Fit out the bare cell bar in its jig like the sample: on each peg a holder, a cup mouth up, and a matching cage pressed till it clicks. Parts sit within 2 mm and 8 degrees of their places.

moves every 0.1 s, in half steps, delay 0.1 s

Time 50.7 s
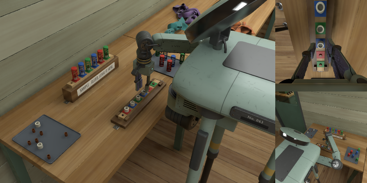C540 R504703504500600500416500554035e593658511

R420486469
R407492462
R399494457
R400498458
R399500460e378498530
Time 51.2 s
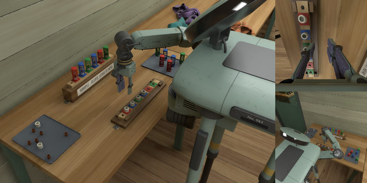C540 R480701495500600500416500554036e566648520

R399502460e380510526
R399504457
R399504457
R397504459e380518502
R396506460e379528496
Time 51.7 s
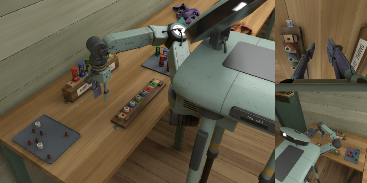C540 R454702484501600500416500554036e534649523

R399506460e389514483
R402504460
R400504458
R399506460
R400506461
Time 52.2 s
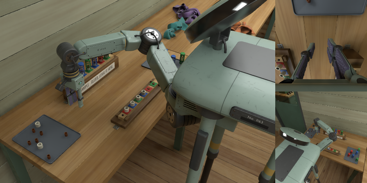C540 R427703473501600500416501554036e506651516

R405506462
R405508462
R408510465
R413512468
R419516470
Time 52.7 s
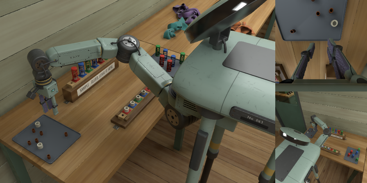C540 R403705463501600500416501554036e484654501

R425522473
R444528479
R468530490
R486526498
R496514502
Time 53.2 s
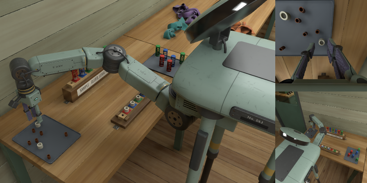C540 R391711458500600500416500554036e474658492

hold
hold
R500500500
R500506500
R500514500
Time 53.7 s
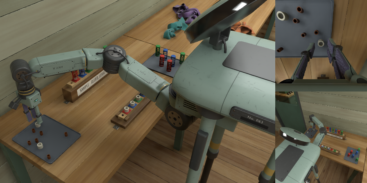C540 R391712458500600500416500554036e474659493

R501524501
R500530500
R500524500
R500512500
hold
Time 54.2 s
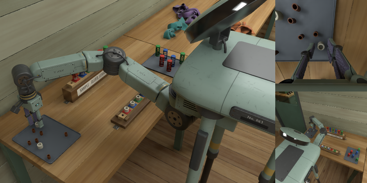C540 R391718458500600500416500554036e474661493

R500500500
R500500500500500500477
hold
hold
hold
hold
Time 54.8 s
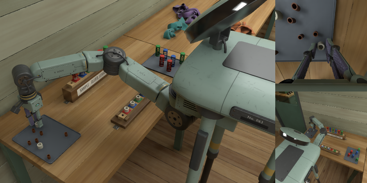C540 R391718458500600500416500554019e474661494

hold
R501490499
R501472499
R516462506
R539464519
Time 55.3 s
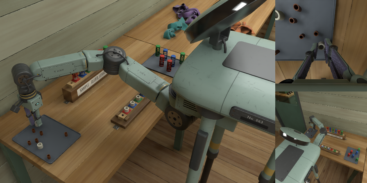C540 R391714458500600500416500554018e475659494

R567470533
R587474544
R600480547
R604484548
R606486550
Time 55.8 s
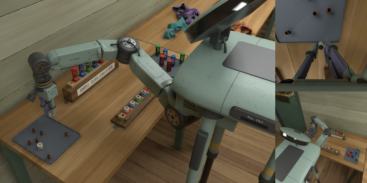C540 R411707468499600500416499554018e495653510

R606488550
R605490551
R606492550
R606492550
R607492551
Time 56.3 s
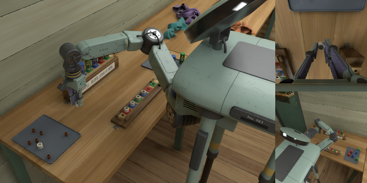C540 R439705481499600500416499554018e523651522

R607492551
R606492550
R607492551
R607492551
R604492548
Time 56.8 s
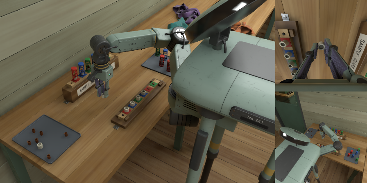C540 R467702494499600500416499554018e554655525

R600494547
R602494549
R597496547e610498459
R596498546e606492451
R594498545e602492444
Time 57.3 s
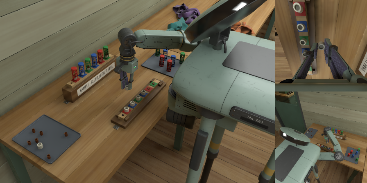C540 R493701506499600500416499554018e584658517

R587504541e590494441
R581510538e575504447
R561518528
R538528518
R515526508
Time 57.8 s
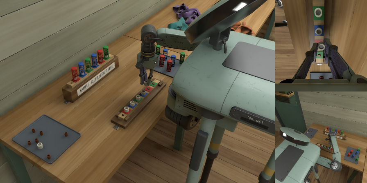C540 R512703515499600500416500554018e601661506

hold
hold
hold
R500502500
R500508500
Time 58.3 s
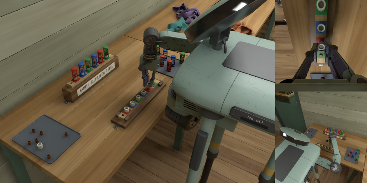C540 R513706516500600500416500554018e602662506

R500512500
R500512500
R500510500
R500512500
R500510500
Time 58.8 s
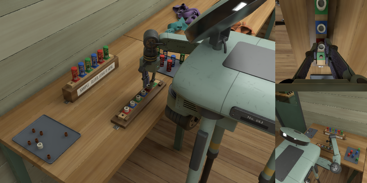C540 R514709516500600500416500554018e602663506

hold
hold
R500500500500500500513
hold
hold
hold
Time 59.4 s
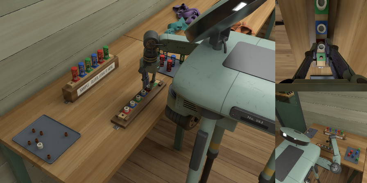C540 R514710516500600500416500554027e602664506

R500498500
R500482500
R497466497500500500504
R481464485500498500500
R462472471500494500500
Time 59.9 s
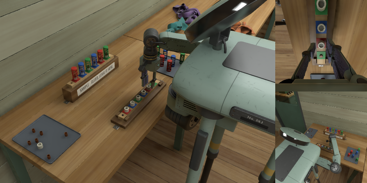C540 R513705515500600500416500554033e601661506

R438480452501488499500
R423488439500482500500
R413494432500478500500
R410498430500476500500
R410500430500474500500e394468537
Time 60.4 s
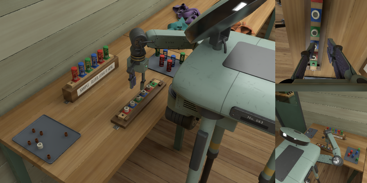C540 R495701501500600501409500542035e580652517

R411500431499472501500e390472530
R411502431499470501500e387478524
R410504432499470501500e377504526
R409504431499468501500e367524525
R411504431499468501500
